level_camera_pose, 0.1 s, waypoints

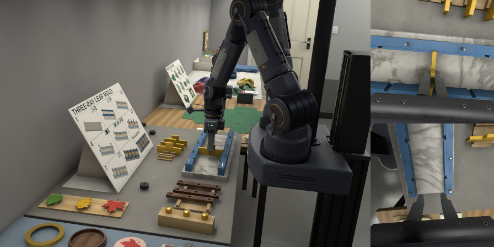R 156 437 1502, -1 100 0, -98 -1 19, 34. L 116 511 1280, 0 100 -1, 21 1 98, 7. Base. Camera 570, 1 31 95, 100 -3 0
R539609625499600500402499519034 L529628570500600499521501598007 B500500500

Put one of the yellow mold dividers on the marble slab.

L529628570500600499521501598000
